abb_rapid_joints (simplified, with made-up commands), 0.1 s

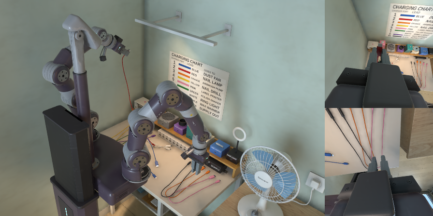R joints 29 7 25 119 1 30 -30, 319 -332 140, 0 1 -100, -1 -100 -1, 14. L joints 7 -19 -22 114 1 54 -12, 358 223 575, 79 9 -61, -1 -99 -15, 15. Torso joints 664. Base. Camera -642 -956 1154, 64 57 -51, 69 -73 4
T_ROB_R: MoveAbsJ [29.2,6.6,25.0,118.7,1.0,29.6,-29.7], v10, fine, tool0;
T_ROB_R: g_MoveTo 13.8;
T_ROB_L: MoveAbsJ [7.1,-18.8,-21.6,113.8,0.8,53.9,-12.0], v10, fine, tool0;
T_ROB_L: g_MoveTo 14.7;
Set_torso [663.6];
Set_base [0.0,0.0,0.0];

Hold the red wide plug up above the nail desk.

T_ROB_L: MoveAbsJ [8.6,-18.9,-22.8,113.4,1.6,53.1,-12.5], v80, fine, tool0;
T_ROB_L: g_MoveTo 0.0;
Set_base [-0.1,0.1,0.0];
